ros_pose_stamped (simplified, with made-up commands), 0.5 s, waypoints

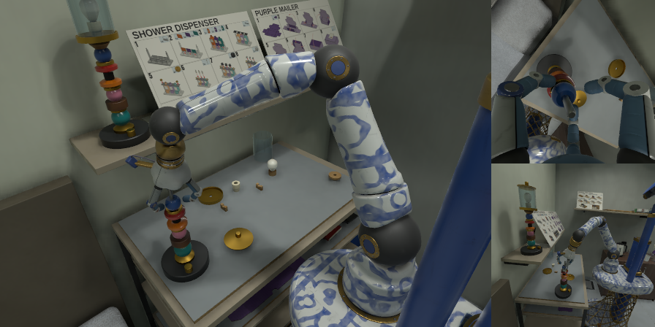R 508 234 243, 35 -5 -94, 19 -97 12, 49, tips 0 -38 140, 23 13 131, -29 17 136. Base. Camera -98 485 734, 65 -54 -54, -66 -75 -5
pose: {position: {x: 0.5075, y: 0.2344, z: 0.2433}, orientation: {x: 0.978, y: 0.105, z: 0.173, w: 0.043}}
gripper: {position: 0.0493}
thumb: {thumb_x: 0.0000, thumb_y: -0.0378, thumb_z: 0.1402}
index: {index_x: 0.0233, index_y: 0.0134, index_z: 0.1314}
middle: {middle_x: -0.0286, middle_y: 0.0171, middle_z: 0.1360}
base: {forward: 0.0000, left: 0.0000, turn_left: 0.000}

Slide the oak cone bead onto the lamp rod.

gripper: {position: 0.0565}
thumb: {thumb_x: 0.0000, thumb_y: -0.0355, thumb_z: 0.1360}
index: {index_x: 0.0316, index_y: 0.0178, index_z: 0.1377}
middle: {middle_x: -0.0316, middle_y: 0.0181, middle_z: 0.1370}
base: {forward: 0.0000, left: 0.0000, turn_left: 0.001}
